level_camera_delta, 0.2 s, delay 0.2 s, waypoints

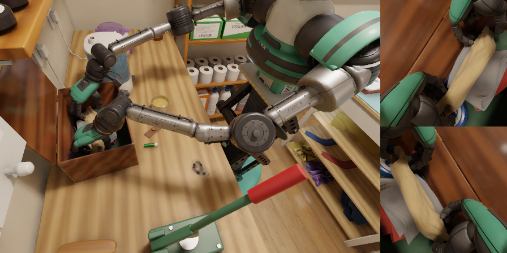R -324 557 496, -9 99 9, -69 0 -73, 48, tips 15 16 124, 23 78 125, 7 78 125, -10 40 66, -21 39 60. L -251 556 329, -1 99 -12, 100 1 -5, 48, tips 15 -15 124, 21 -78 126, 4 -78 125, -13 -78 122, -28 -81 109. Base. Camera 614, 7 78 63, 100 -10 0

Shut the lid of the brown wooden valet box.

R502490501t500500500i500500500m500500500r500500500l500500500 L502491501500500500499t500500500i500500500m500500500r500500500l500500500 B500500500
